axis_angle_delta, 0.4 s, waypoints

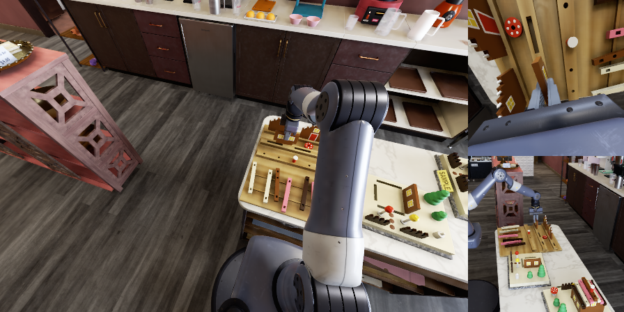R 611 161 110, 2 -1 -100, -99 -14 -2, 10. Base. Camera 8 180 752, 53 21 -82, 37 -93 0

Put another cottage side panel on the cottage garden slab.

position: -2.7 -11.8 0.8; rotation: -0.01 0.03 1.00 24.7; gripper: 0.8
base: 0.0 0.0 0.0
